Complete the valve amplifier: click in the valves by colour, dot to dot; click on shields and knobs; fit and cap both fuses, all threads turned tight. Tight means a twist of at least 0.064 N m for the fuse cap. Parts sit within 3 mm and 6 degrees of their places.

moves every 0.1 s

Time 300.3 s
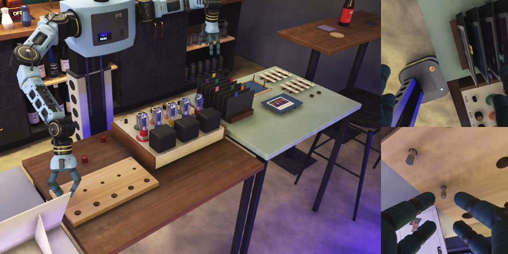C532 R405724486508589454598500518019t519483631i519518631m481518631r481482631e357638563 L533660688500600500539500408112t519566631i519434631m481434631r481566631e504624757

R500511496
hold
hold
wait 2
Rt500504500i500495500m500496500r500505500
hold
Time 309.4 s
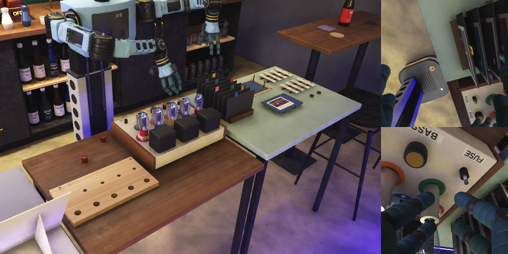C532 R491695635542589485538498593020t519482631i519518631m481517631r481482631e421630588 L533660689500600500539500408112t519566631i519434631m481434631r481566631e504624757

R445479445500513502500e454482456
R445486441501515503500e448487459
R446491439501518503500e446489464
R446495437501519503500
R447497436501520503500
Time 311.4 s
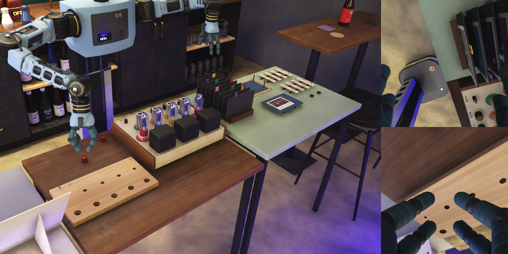C532 R411704523503596471600499509019t519482631i519518631m481518631r481482631e342627566 L532660689500600500539500408112t519566631i519434631m481434631r481566631e504624757

R455530439501516501500
R457534443501514501500
R463535452500510500500e519510493
R472533464499507500500
R483522478
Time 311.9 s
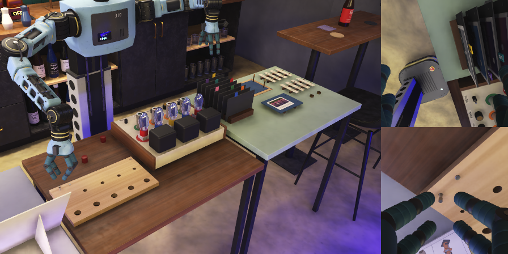C532 R397718501498596474600500492019t519482631i519518631m481518631r481482631e347631564 L532660688500600500539500408112t519566631i519434631m481434631r481566631e504624757

hold
hold
hold
R499500501
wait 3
R500500502
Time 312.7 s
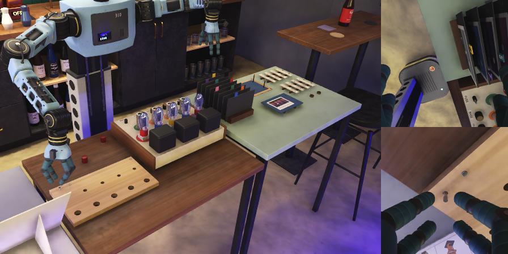C532 R396720500498596472600500492019t519482631i519518631m481518631r481482631e349633564 L532660689500600500539500408112t519566631i519434631m481434631r481566631e503624757

hold
hold
hold
R500501496
R499503490
R499509486
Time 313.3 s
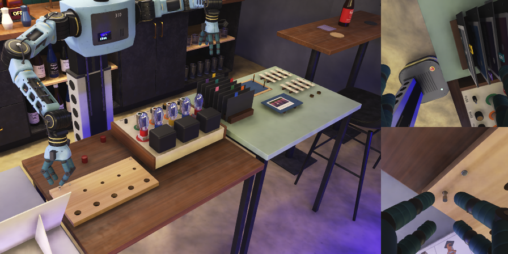C532 R396721499498596472600500492019t519482631i519518631m481518631r481482631e350633564 L532660689500600500539500408112t519566631i519434631m481434631r481566631e503624757

R499513486
R499515490
R499513495
R498509499500500500500
hold
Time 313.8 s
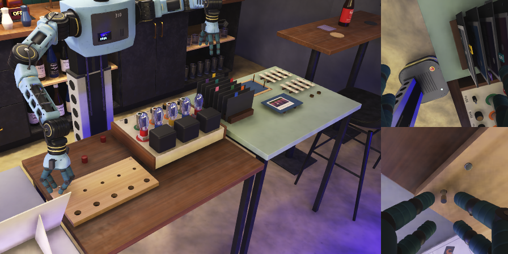C532 R396726495498596473600500492019t519482631i519518631m481518631r481482631e355637563 L532660689500600500539500408112t519566631i519434631m481434631r481566631e503624757

hold
hold
R500499501
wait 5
Rt500505500i500495500m500495500r500505500
R499498500
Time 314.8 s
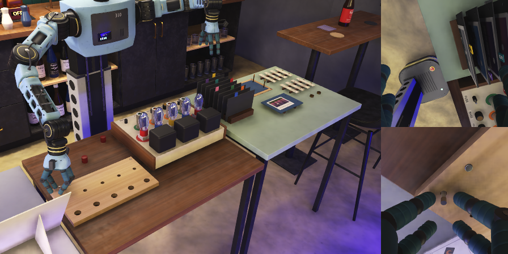C532 R396727495498596473600500492015t519485631i519516631m481516631r481484631e356637563 L532660689500600500539500408112t519566631i519434631m481434631r481566631e503624757

Rt500505500i500495500m500495500r500505500
Rt500505500i500495500m500495500r500505500
Rt500505500i500495500m500495500r500505500
Rt500505500i500495500m500495500r500505500
Rt500505500i500495500m500495500r500505500
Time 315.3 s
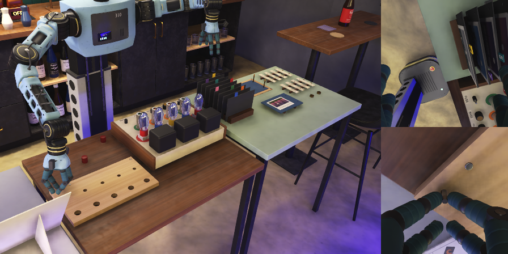C532 R396726494498596473600500492003t519491631i519511632m481509631r481491631e356637563 L532660689500600500539500408112t519566631i519434631m481434631r481566631e503624757

Rt499500500i500500499m500495500r500505500
Rt500503499i500495498m500497499r500503499
Rt500504497i500492496m500496497r500505497
Ri500493497m500496497
Rt500505498i500492497m500495497r500505497
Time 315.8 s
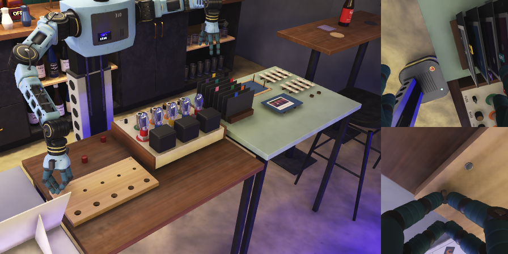C532 R396726494498596473600500492002t519492631i519510631m481507630r481494630e356637563 L532660689500600500539500408112t519566631i519434631m481434631r481566631e503624757

R499494501m500495498r500505498
R499484501i500493498
R501469505500499500500
R505454511500497500500
R511448524500493500500
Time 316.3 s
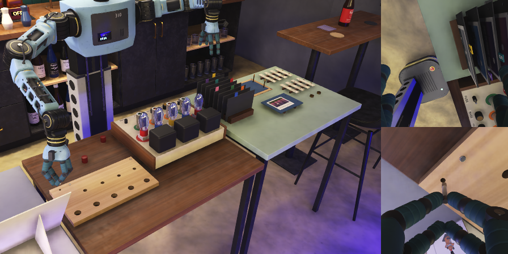C532 R397715496498596473600500494002t519492631i519510631m481507630r481494630e351633564 L532660689500600500539500408112t519566631i519434631m481434631r481566631e503624757

R518451539500487500500
R524460553500482500500
R528469561500477500500
R531477565501474500500
R532483567501472500500e485494507
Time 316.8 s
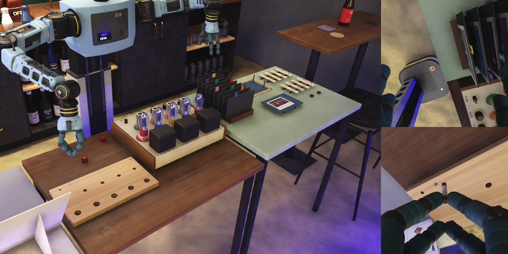C532 R405701517505596472598500519002t519492631i519510632m481507630r481494630e338628568 L532660689500600500539500408112t519566631i519434631m481434631r481566631e504624757

R532487568501471500500
R532490569501471500500
R532493569501471500500
R532495569501471500500
R532496569501471500500
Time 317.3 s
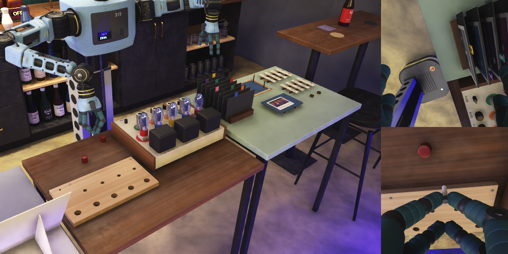C532 R420697548516596477580501561002t519492631i519510632m481507630r481494630e336627569 L532660689500600500539500408112t519566631i519434631m481434631r481566631e503623757

R533498569501471500500e518497491 Le500501499
R533500570501471500500e524497487
R533500569501471499500e531497487
R532501569501472500500e537498486
R531503568501474500500e544498486
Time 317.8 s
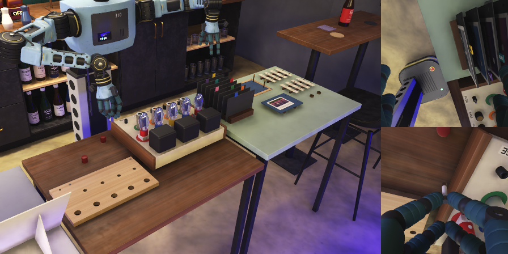C532 R433697578524596486549501587002t519492631i519510632m481507630r481494630e347626564 L532660689500600500539500408112t519566631i519434631m481434631r481566631e504624757

R528504563501479500500
R524505553501486500500
R517504538501492500500
hold
R503500509501498499500
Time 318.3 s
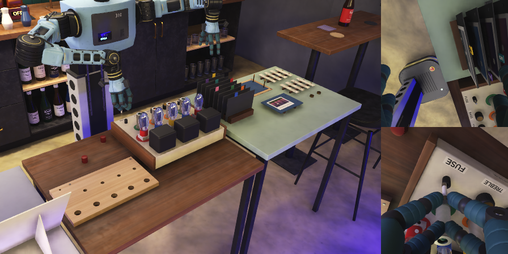C532 R441698596525596490534501594002t519492631i519510632m481507630r481494630e363626561 L533660689500600500539500408112t519566631i519434631m481434631r481566631e504624757

R499500503
Ri499492497
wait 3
R499500500
hold
R498500499
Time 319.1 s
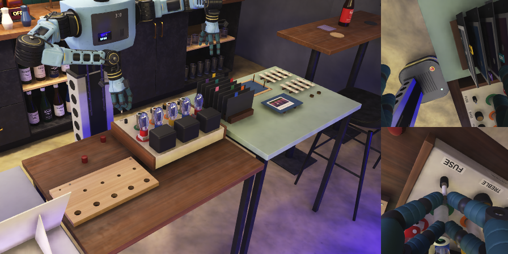C532 R441699596526596491533500594002t519492631i519510631m481507630r481494630e363627561 L533660689500600500539500408112t519566631i519434631m481434631r481566631e504624757

hold
R499500500
hold
hold
R507503497501500499500
R514508494502500499500
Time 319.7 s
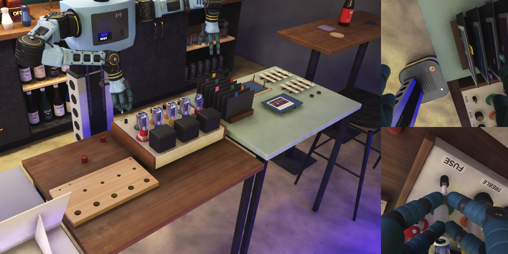C532 R442699595527596492533499594002t519492631i519510631m481507630r481494630e364627561 L532660689500600500539500408112t519566631i519434631m481434631r481566631e504624757

R514513493503500499500
R509516496
R503516498
R500513500
R499511500
